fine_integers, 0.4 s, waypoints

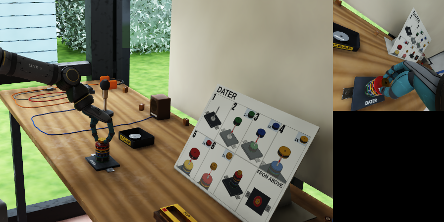R 466 -176 885, -1 1 -100, 53 -85 -1, 18, tips 12 24 104, 21 55 105, 5 55 105. Base. Camera -360 -1284 1459, 67 67 -33, 71 -70 4
46616,-17596,88515,-30080,-8616,47,1811,1173,2411,10423,2078,5508,10503,474,5456,10528,0,0,0

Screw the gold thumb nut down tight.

46737,-17737,88542,-30982,5388,-34,314,1385,3652,10091,1911,4921,10368,472,4799,10298,7,-2,1
